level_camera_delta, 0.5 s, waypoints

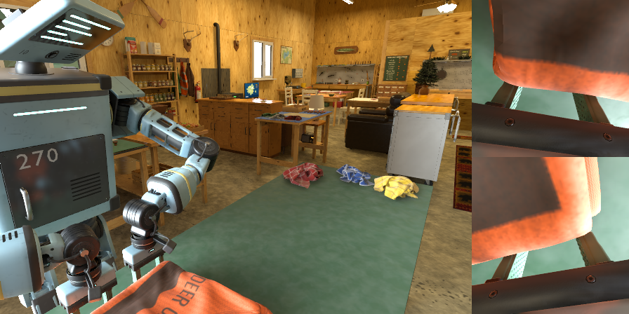R -345 557 523, 0 100 0, -61 0 -79, 59. L -253 557 654, 0 100 1, -61 0 -79, 60. Base. Camera 1374, 0 29 96, 100 2 0

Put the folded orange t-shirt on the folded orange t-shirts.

R524500482500500500500 L525500481500500500500 B500500500
